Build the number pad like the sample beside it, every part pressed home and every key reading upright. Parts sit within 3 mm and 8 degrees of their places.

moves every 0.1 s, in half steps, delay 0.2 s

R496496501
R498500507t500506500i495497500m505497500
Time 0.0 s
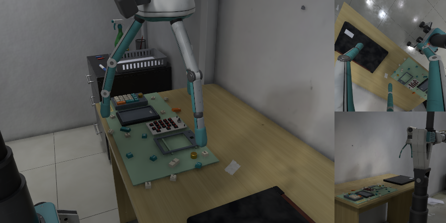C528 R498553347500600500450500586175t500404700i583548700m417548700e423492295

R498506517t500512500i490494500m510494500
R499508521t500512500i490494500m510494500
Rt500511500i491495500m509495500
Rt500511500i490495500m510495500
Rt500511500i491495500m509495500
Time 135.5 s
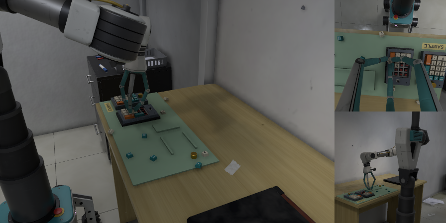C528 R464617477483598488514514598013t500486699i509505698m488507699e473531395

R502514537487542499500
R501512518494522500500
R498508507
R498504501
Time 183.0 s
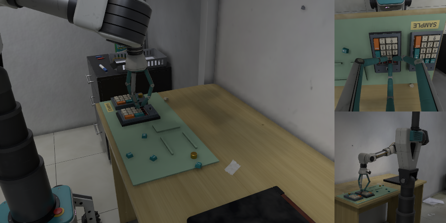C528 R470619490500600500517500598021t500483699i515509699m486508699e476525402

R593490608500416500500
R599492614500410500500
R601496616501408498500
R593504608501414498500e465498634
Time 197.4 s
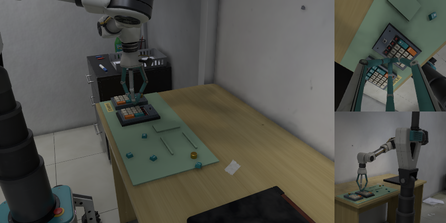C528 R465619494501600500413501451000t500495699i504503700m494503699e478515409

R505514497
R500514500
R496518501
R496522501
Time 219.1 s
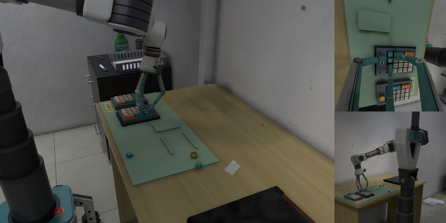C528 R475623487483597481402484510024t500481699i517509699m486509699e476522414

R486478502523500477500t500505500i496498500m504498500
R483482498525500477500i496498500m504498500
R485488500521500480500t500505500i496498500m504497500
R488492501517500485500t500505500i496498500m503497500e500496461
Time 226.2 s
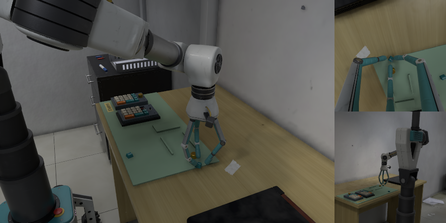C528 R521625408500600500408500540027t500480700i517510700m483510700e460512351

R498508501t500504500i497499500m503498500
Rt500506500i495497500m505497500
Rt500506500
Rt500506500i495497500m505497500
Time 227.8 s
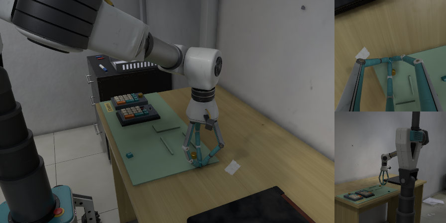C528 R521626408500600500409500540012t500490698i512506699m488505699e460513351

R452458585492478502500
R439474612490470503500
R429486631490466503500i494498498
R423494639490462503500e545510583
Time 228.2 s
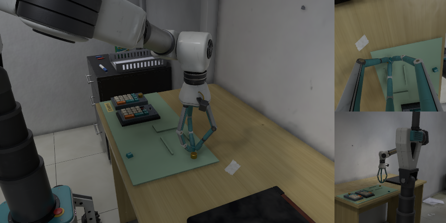C528 R515618418500600497405501532012t500490698i512506699m488505699e462510353

R420496642491462505500e546512595
R421496639491462505500m506500499e545510606
R421498639489464505500e542512617
R421498639489464505500e538510625
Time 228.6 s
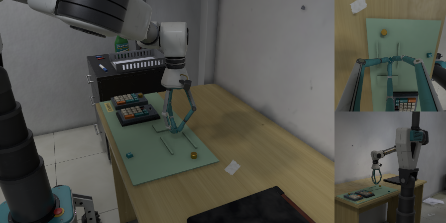C528 R502617442500600491400501510012t500490698i512505699m488505699e470512366

R421498639491464506500m506498498e531510632
R423498639491462506500e522512635
R423498637491464506500
R428502627491466506500
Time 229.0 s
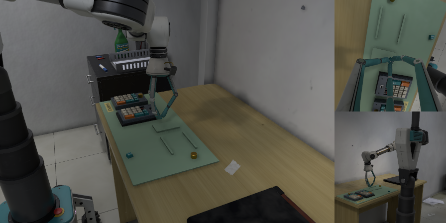C528 R489617465499599484401497488012t500490698i512505699m488506699e477514389

R435506613491470506500
R452510585493478506500
R466512557497486503500
R483512527
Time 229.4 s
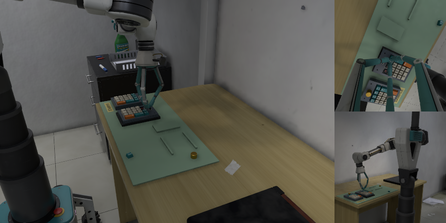C528 R477618487499598479406492468012t500490698i512505699m488505699e478516413

R492510510500496500500i494499498
hold
hold
hold
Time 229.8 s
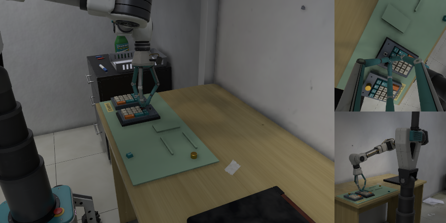C528 R474620492499597477407491464012t500490698i512505699m488505699e476519421

hold
R500504500497504505500
R500512500492506510500
R501512502
R499510502
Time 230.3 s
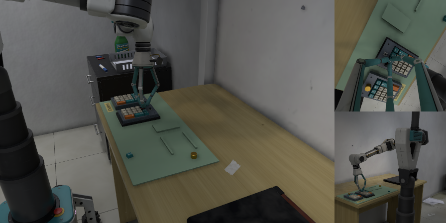C528 R474621492497597477407489465012t500490698i512505699m488505699e476519422

hold
hold
R498500501
Ri496499499m504499499
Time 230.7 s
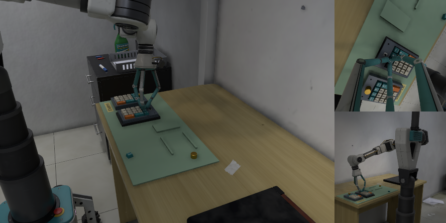C528 R474623492494596474407485466012t500490698i512505699m488505699e475521424

Rt500501500i499500500m501500500
Rt500499500i501500500m499500500
Rt500498500i501501500m499501500
Rt500497500i502501500m499501500
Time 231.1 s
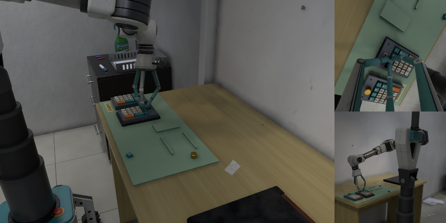C528 R474623492494596474407485466012t500490698i513506699m488506699e475521424

Rt500497500i502502500m498502500
Rt500496500i503502500m497502500
Rt500495501i502502500m497502500
Rt500495501i501502500m498502500
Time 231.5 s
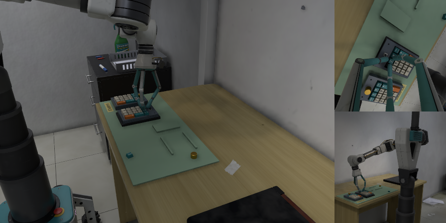C528 R474623492494596474407485466018t500487698i515507699m486507699e475521424

hold
hold
R499494502
R497488503502500499500
R494482502512500497500
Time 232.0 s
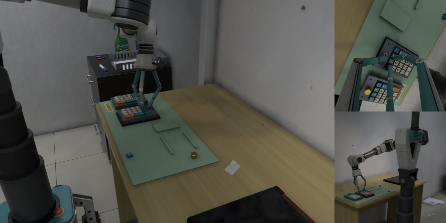C528 R474623492494596474407485466025t500482699i516509699m483509699e475521424

R491478498523500494500t500502500i498499500m503499500e512486443
R486478495531500492500t500504500i496498500m504498500
R483482492535502491500t500504500m504498500
R481488493529502494500t500504500i496498500m504498500
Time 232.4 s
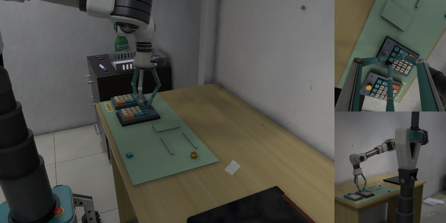C528 R474620492496598482407490465023t500482699i516509699m485509699e476519420

R484492496522500496500t500504500i496498500m504498500
R489494499512500497500t500504500i496498500m504498500
R494496502506500498500t500504500i496498500m504498500
Rt500504500i496498500m504498500
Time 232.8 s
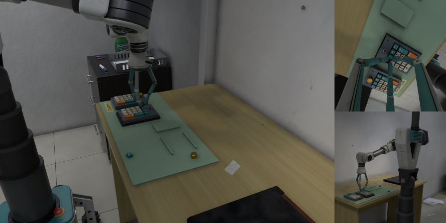C528 R472619492500600499406499465012t500488699i510506699m490506699e477519406

Rt500504500i496498500m504498500
Rt500504500i496498500m504497500
R500500500t500504500i496498500m504497500
R505504495t500501499i498499499m503498499
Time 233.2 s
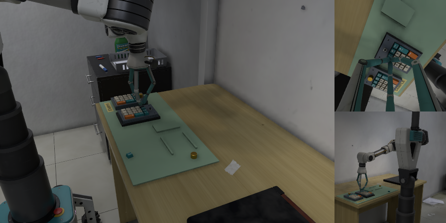C528 R472619492500600500406500465001t500493699i506504699m494503700e477519404

R512510491t500505498i494496497m507496497
R510512491
R505514495i494496498
R499514498t500505499
R498518501
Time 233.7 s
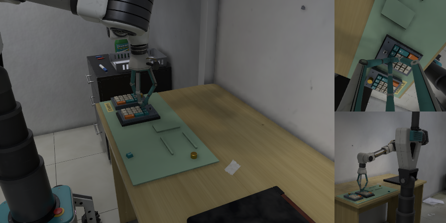C528 R473620491500600500406500465000t500494699i505503699m495503700e477520403

R498522501
R498532501
R498538501498500501500
R498542501
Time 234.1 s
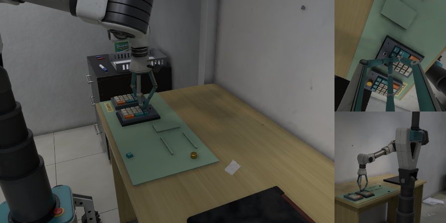C528 R474622491500600501406500465000t500494700i505503699m496503699e477521403

hold
R498542499
hold
hold
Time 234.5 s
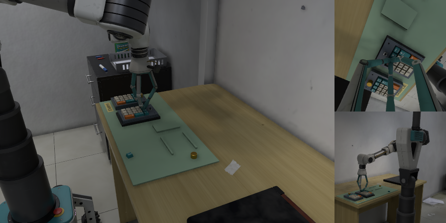C528 R474622491501600500406501465000t500495699i506504698m496504698e477522404

R496520499
R496502499i493496500
R498490499t500499499i497498500m501498500
R497480497t500492500i505503501m493503501
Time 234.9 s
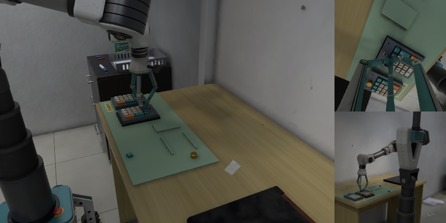C528 R474622491501600500406501465000t500495699i506504698m496503698e477522405

R495478489500506500500t500487500i511506500m488506500
R493480475501514498500t500488501i511507501m489507501
R492486448500528500500e497490443
R491486422500542500500t500498500e493490419
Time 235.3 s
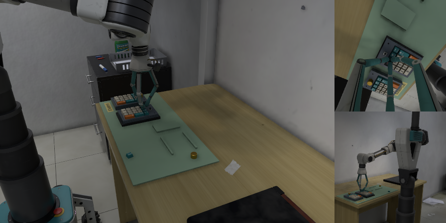C528 R474620490500600500406500466012t500487699i510506699m490506699e477520403

R490488395500556500500i501500500e485490390
R486490379500564500500
R486494371500568500500
R486496371500570500500
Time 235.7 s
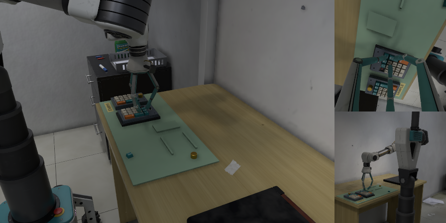C528 R473618478500600500401500487027t500480700i517510700m483510700e476519391

R486498371500570500500
R486500371500570500500
R488500371500570500500
R488500371499568502500
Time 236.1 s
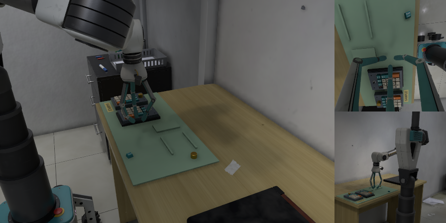C528 R471618456500600501404500529027t500480699i517510700m483510700e469519368

R487506381499564502500
R489514395498556501500
R490522424500542500500
R492526448500528500500
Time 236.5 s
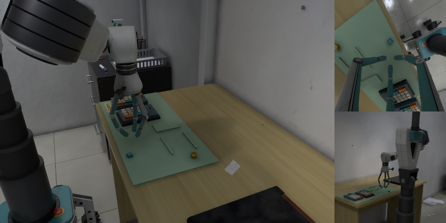C528 R469618433500600501424499565027t500480699i517510700m483510700e456517347

R495524474500514500500e485492483
R497518490e497496497
Re500498500
hold
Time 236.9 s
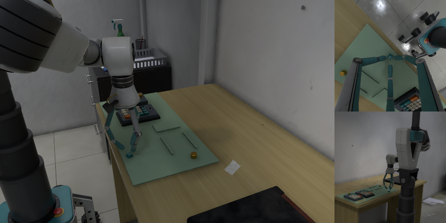C528 R468623422500600501439499580027t500480699i517510700m483510700e449516339

hold
hold
R496508499498502501500
R495516497498504501500
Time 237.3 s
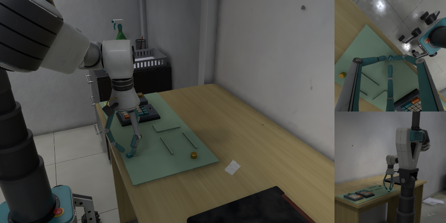C528 R468624422500600501440499580027t500480699i517510700m483510700e449516339

R495522497
R498518499
R498514501
R499508502t500503500i497499500m503498500
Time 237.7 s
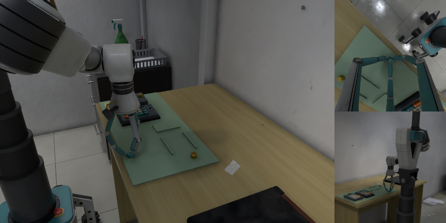C528 R468627421499600500441500581027t500480699i517510700m483510700e450517340

Rt500505500i495497500m505497500
Rt500505500
Rt500505500i495497500m505497500
Rt500505500i499500500m501499500
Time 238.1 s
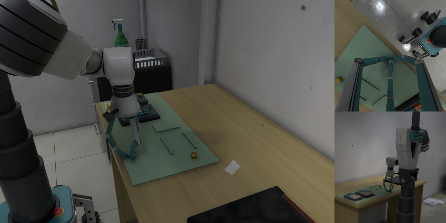C528 R468628421500600500441500581019t500484699i514508700m487508700e450518340

Rt500503499i494497498m506497498
Rm506497497
Rt500503498i492496497m508496497
R498496501t500504499i492497498
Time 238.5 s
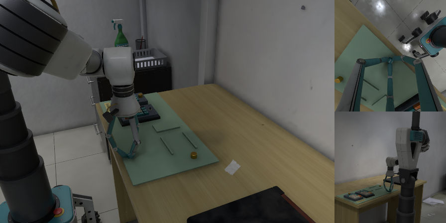C528 R468628421500600500441500581014t500488699i513506700m488506700e450518340

R498486501
R497472503
R497456513498494499500
R500448529496486499500
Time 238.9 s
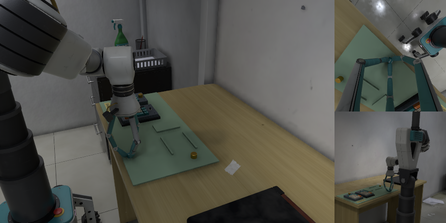C528 R468627421500600500441500581013t500489699i512506700m488506699e450517340

R502450560494470502500
R503460588490458503500
R505474619489444505500e587510615
R505488635487434506500e593512645
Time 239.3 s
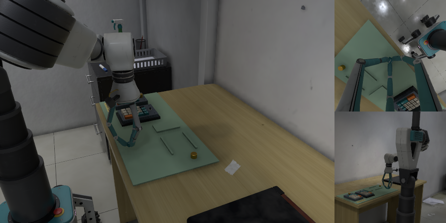C528 R468619427500600498432501574013t500489699i512506700m488506699e453516343

R506494645486430508500
R506496647486428508500
R506496647486428510500
R506498645489428511500
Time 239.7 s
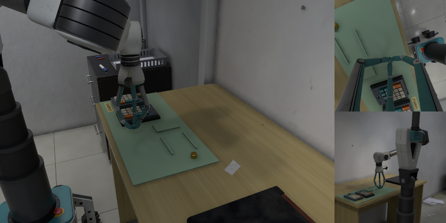C528 R469617450498599489409503542013t500489699i512506700m488506699e468518366

R506496647489430513500
R505498644489430513500
R505502635489436513500m508498498e500498662
R502506617491442513500e489502644
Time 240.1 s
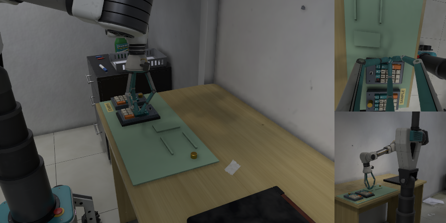C528 R471617475497598481400497500013t500489699i512506700m488506700e477519398

R503510588492458510500e485504606
R501512558496472507500e485508568
R500512529499486504500
R499508511
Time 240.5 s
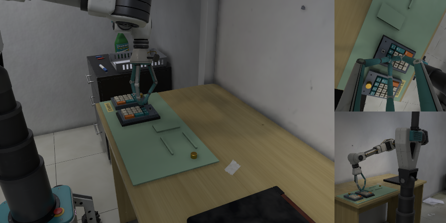C528 R472619494497596473406488469013t500489699i512506700m488506700e476520424

R499504502
hold
hold
hold
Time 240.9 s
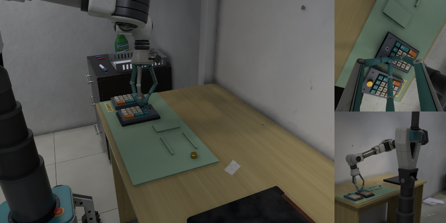C528 R472620496496596473407487465013t500489699i512506700m488506700e474521428

R498506501498502499500
R498512501495504497500t500502499i491497497m507497498
R498516501
R498512501
hold
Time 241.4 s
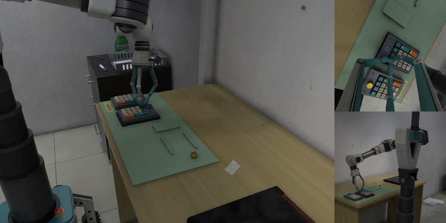C528 R472622496497596472407487466013t500489699i512506700m488506700e474521429

hold
hold
R498502501t500502500i494498498m506498499
Rt500501500i498499500m502499500
Rt500499500i501500500m499500500
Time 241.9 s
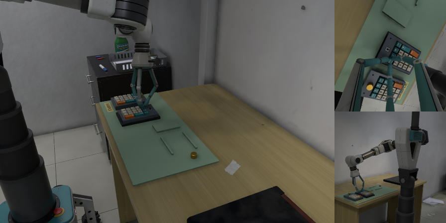C528 R472623496497596472407487467013t500489699i512506700m488506700e474522430

Ri501501500m498501500
Rt500498500i501501500m497501500
Rt500497500i502502500m497501500
Rt500496500i504503500m495502501
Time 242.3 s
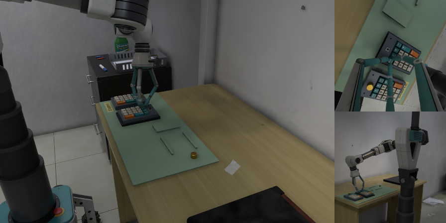C528 R472623496497596472407487467015t500488699i513506700m488506700e474522430

Rm494503501
Rm493503501
Rm492504502
R496498501m492504502
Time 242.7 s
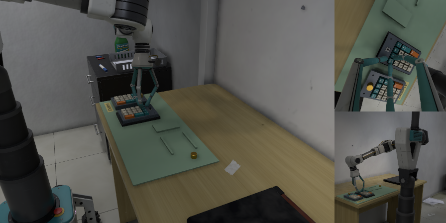C528 R472623496497596471407487467021t500484699i517509700m487507699e474522430

R495494503i499499500m492503502
R495490503502500499500m492504502
R494484502512500499500m493503502
R493478498524500496500t500501501i497499500m502500500
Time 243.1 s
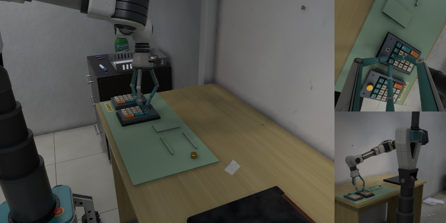C528 R472623496497596471407487467024t500483699i518509700m484509699e474522430

R488478495534500495500t500503501i495498500m507497499
R486480493538500494500t500504501i495498500
R486486493532500498500t500505500i495497500m506497499
R488490495524500498500t500506500i495497500m505497500
